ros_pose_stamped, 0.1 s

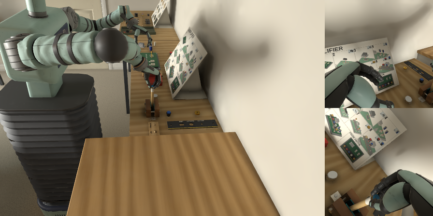R 465 -45 150, 0 0 -100, 98 17 0, 5, tips 12 30 105, 20 47 105, 5 48 105. L 424 225 243, 0 -64 -77, -100 0 0, 44, tips 12 -11 105, 20 -68 106, 5 -68 106. Base. Camera 428 -927 673, 8 80 -59, 100 -7 3
right_pose: {position: {x: 0.4653, y: -0.0448, z: 0.1501}, orientation: {x: -0.643, y: -0.766, z: 0.000, w: 0.003}}
right_gripper: {position: 0.0048}
right_thumb: {thumb_x: 0.0121, thumb_y: 0.0302, thumb_z: 0.1045}
right_index: {index_x: 0.0199, index_y: 0.0469, index_z: 0.1049}
right_middle: {middle_x: 0.0054, middle_y: 0.0484, middle_z: 0.1053}
left_pose: {position: {x: 0.4244, y: 0.2251, z: 0.2430}, orientation: {x: 0.666, y: -0.664, z: 0.241, w: 0.240}}
left_gripper: {position: 0.0441}
left_thumb: {thumb_x: 0.0122, thumb_y: -0.0108, thumb_z: 0.1046}
left_index: {index_x: 0.0199, index_y: -0.0675, index_z: 0.1057}
left_middle: {middle_x: 0.0050, middle_y: -0.0676, middle_z: 0.1056}
base: {forward: 0.0000, left: 0.0000, turn_left: 0.000}

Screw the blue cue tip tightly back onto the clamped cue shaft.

right_pose: {position: {x: 0.4657, y: -0.0438, z: 0.1497}, orientation: {x: -0.801, y: -0.599, z: 0.001, w: 0.000}}
right_gripper: {position: 0.0000}
right_thumb: {thumb_x: 0.0132, thumb_y: 0.0452, thumb_z: 0.0996}
right_index: {index_x: 0.0189, index_y: 0.0409, index_z: 0.1029}
right_middle: {middle_x: 0.0054, middle_y: 0.0412, middle_z: 0.1022}
left_pose: {position: {x: 0.4247, y: 0.2260, z: 0.2427}, orientation: {x: 0.666, y: -0.663, z: 0.241, w: 0.241}}
left_thumb: {thumb_x: 0.0123, thumb_y: -0.0112, thumb_z: 0.1047}
left_index: {index_x: 0.0200, index_y: -0.0669, index_z: 0.1058}
left_middle: {middle_x: 0.0050, middle_y: -0.0668, middle_z: 0.1057}
base: {forward: 0.0002, left: -0.0001, turn_left: 0.000}
